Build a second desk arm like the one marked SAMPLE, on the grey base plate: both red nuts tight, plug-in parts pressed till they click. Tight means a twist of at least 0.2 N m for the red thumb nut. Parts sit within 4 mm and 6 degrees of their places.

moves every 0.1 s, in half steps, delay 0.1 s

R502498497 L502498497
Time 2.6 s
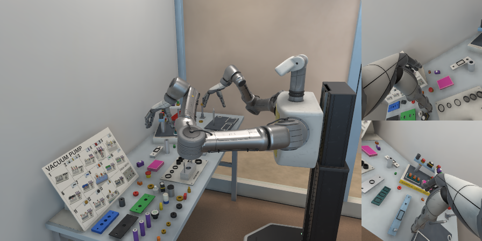C521 R544644677500600500404500527104t509490633i525612635m507613635r489613631e616657706 L468634580500600500596500473104t509510633i525388635m506387635r489387631e504616490

B500505499
B500518496
B500534492
B499544490
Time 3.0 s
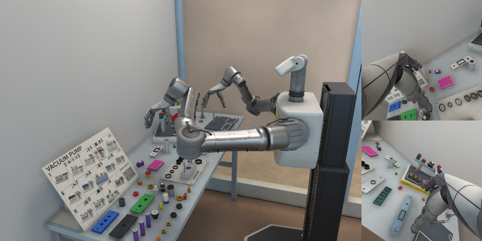C521 R544644674500600499404500528104t509490633i525612635m507613635r489613631e616657704 L467634578500600499596500472104t509510633i525388635m507387635r489387631e503616488

B499546490
B500539492
B500523495
hold
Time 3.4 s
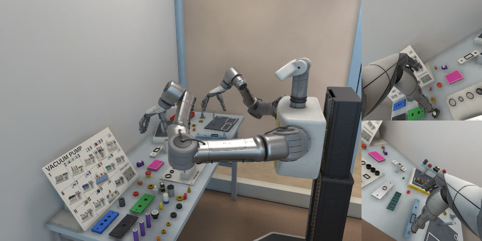C521 R542643657500600500405500531104t509490633i525612635m507613635r489613631e615657687 L463634563500600500595500470104t509510633i525388635m506387635r489387631e497616474

hold
R505500506
hold
hold
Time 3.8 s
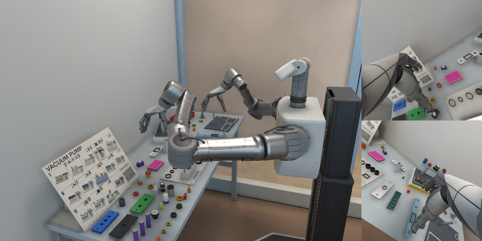C521 R543644659500600499405500531104t509490633i525612635m507613635r489613631e616658685 L463634565500600500595500470104t509510633i525388635m506387635r489387631e496616473

hold
hold
hold
hold
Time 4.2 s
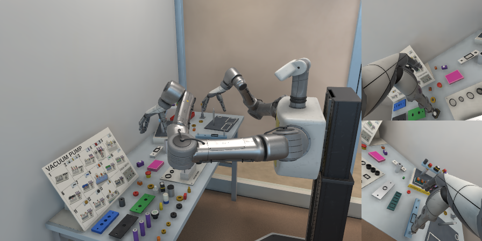C521 R542644658500600500405500531104t509490633i525612635m507613635r489613631e616657685 L463634564500600500595500470104t509510633i525388635m506387635r489387631e496616473

hold
hold
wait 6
Rr500491501
Rr499460495
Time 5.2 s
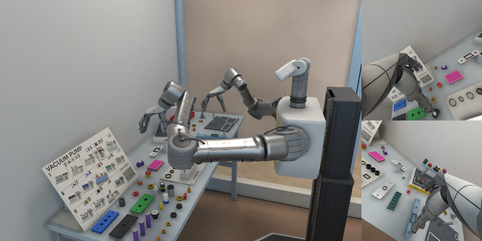C521 R542644658500600500405500531104t509490633i525612635m507613635r489613631e616657685 L463634564500600500595500470104t509510633i525388635m506387635r489387631e496616473

Ri501500500r500434467
Rr500445446
Rr502474452
Rr501497474
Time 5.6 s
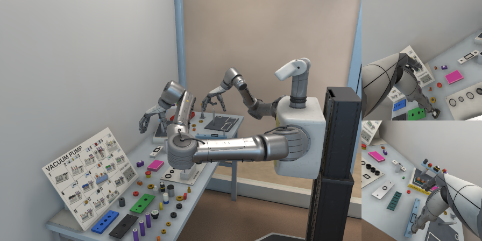C521 R542644658500600500405500531104t509490633i526612635m507613635r488544589e616657685 L463634565500600500595500470104t509510633i525388635m506387635r489387631e496616473

Rr501500491
Rr500500495
R501500496500496500500t501505501i500496501m500497500 L497496491
R499506494500490500500t501509501i500493501m500493500e513500502 L491492482
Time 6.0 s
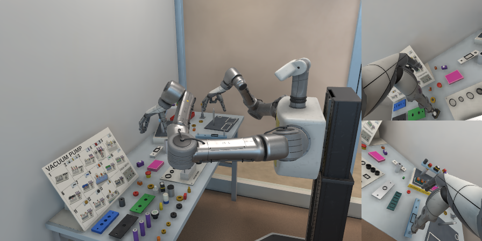C521 R542644658500600500405500531104t509490633i526612635m507613635r489543572e616657685 L463634564500600500595500470104t509510633i525388635m506387635r489387631e496616473

R493518493500478500500t502511500i500490500m500490500e534496507 L477486462
R488530489500464500500t502510500i500490500m500489500e549492510 L463478440
R486542485500450500500t502509500i500491499m500489500e558486511 L449472423
R481548485499442502500t502510500i500491500m500489500e550494505 L440468412
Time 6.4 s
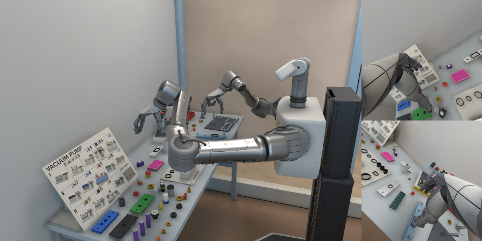C521 R540649657501600500401501511080t511503634i526599636m506601635r489543571e622656686 L457631556500600500595500470104t509510633i525388635m506387635r489387631e497615468

R481550485499440502500t502510500i500490500m500489500e525516495 L437466408
R480552484499440502500t502510500i500489500m500490500 L439466406
R480554484499438502500t500503500i500498500m500498500 L439468409
R479552485499438502500t501515498i499493499m500493498r500500498 L442468411
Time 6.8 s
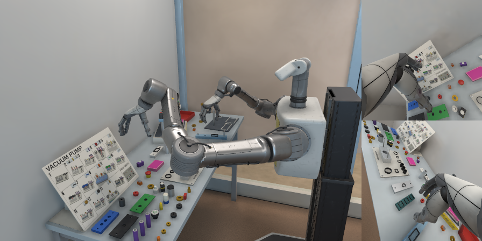C521 R536660653501600500405501468055t513515634i526586636m506587635r489543571e627658686 L443624537500600500595500469104t509510633i525388635m506387635r489387631e500612456

R480552486499440502500t500499500i500498500m500497500r501500500 L449472423
R481552485499440502500t500501500i500499500m500499500r500500501 L460476435
R481552485499440502500t499496501i501500500m500500501r500500501e457526485 L472482453
R479550485501440503500i500499500 L482488470
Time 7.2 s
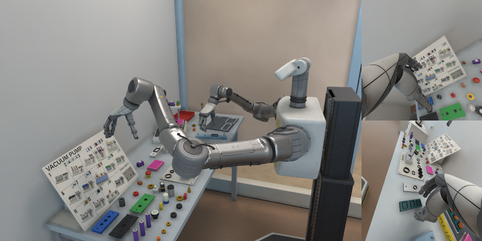C521 R531672651501600500429500430050t513518634i525585635m506585635r489543571e623663684 L433619522501600500595499469104t509510633i525388635m506387635r489387631e503609450

R480550486502440501500 L490494483
R483546486500444500500
R485542487500450500500 L502496497
R488534489500458500500
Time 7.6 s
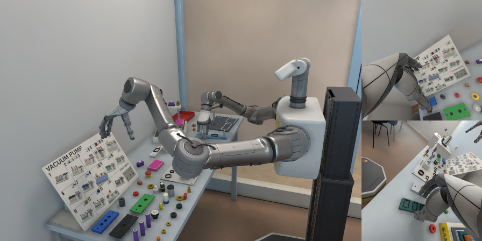C521 R527682648500600499464499407049t513518634i525583635m506584635r489543571e613666681 L431618519500600500595500470104t509510633i525388635m506387635r489387631e503609448

R491522492502470501500
R496512495502482501500
R499506497500492500500
R501502498
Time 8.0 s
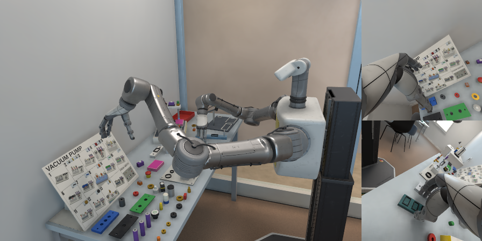C521 R525687646500600500483500401049t513518634i525583635m506584635r489543571e607667679 L431618519500600500595500470104t509510633i525388635m506387635r489387631e503609448

R501500498500498500500
hold
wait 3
R501496498 L504498498
hold
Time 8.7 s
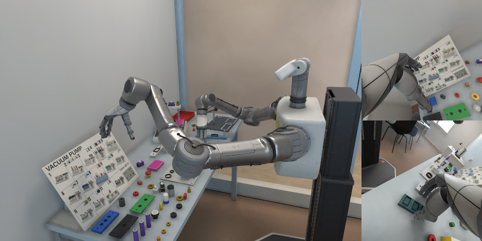C521 R525687646500600500484500401049t513518634i525583635m506584635r489543571e606667679 L431618519500600500595500470104t509510633i525388635m506387635r489387631e503609448

R503496499 L504498498
hold
hold
hold
R502508501
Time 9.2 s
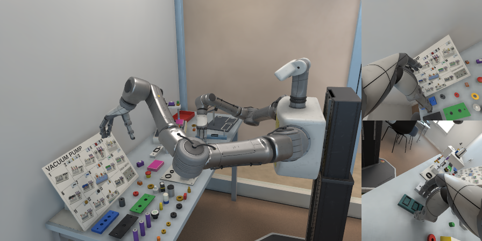C521 R525687646500600500484500401049t513518634i525583635m506584635r489543571e606667679 L431618519500600500595500470104t509510633i525388635m506387635r489387631e503609448

R502520501502502501500
R502532501
R502536501
R502530501
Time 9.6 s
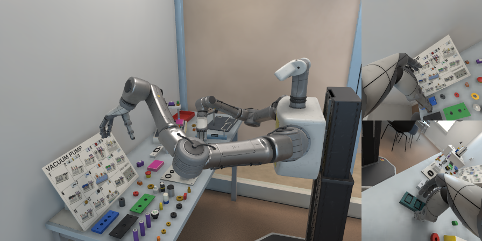C521 R525692647500600500483500401049t513518634i525583635m506584635r489543571e607669678 L431618519500600500595500470104t509510633i525388635m506387635r489387631e503609448

R500518500
R501508498
hold
hold
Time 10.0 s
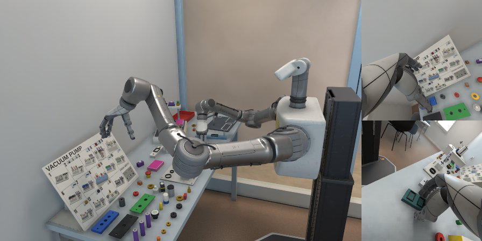C521 R525696647500600500483500401049t513518634i525583635m506584635r489543571e608671677 L431618519500600500595500470104t509510633i525388635m506387635r489387631e503609448

hold
Rt501504500i500497500m500497500
Rt501505500i500495500m500495500
Rt501505500i500495500m500495500
Rt501504500i500495500m500495500
Rt501504500i500495500m500495500
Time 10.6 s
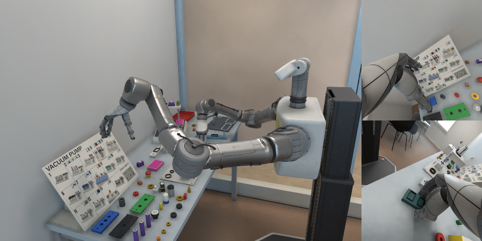C521 R525696647500600500483500401041t514522634i525579635m506579635r489543571e608671677 L431618519500600500595500470104t509510633i525388635m506387635r489387631e503609448

Rt501504500i500495500m500495500
Rt500500499i500499500m501500500
Rt501514497i499494499m500494498r500500499
Rt503529491i498487496m500488495r500500497
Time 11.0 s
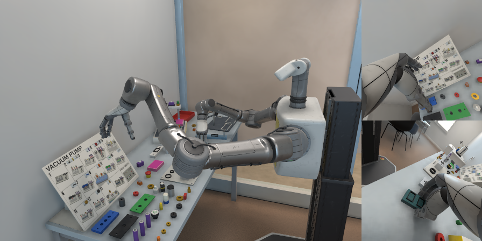C521 R525696647500600500483500401036t514524634i526575636m507576636r489543571e608671677 L431618519500600500595500470104t509510633i525388635m506387635r489387631e503609448

Rt504538486i498482494m499482493r500500497
R503492499t504536487i498482494r500500497
R503480499t504536487i498481494m499482493r500500497
R509468508500508500500t504536487r500500497
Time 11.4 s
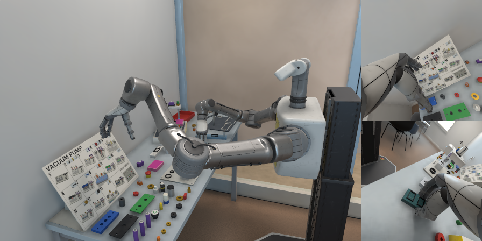C521 R525696647500600500483500401032t515527634i525575635m507575635r489544568e608671678 L431618519500600500595500470104t509510633i525388635m506387635r489387631e503609448

R517462524501520498500t504536486r500500497
R531462543501534498500t504536486r500501497e545488516
R543462561501548498500t504536486r500501497
R549460570501558498500t504536486r500501497
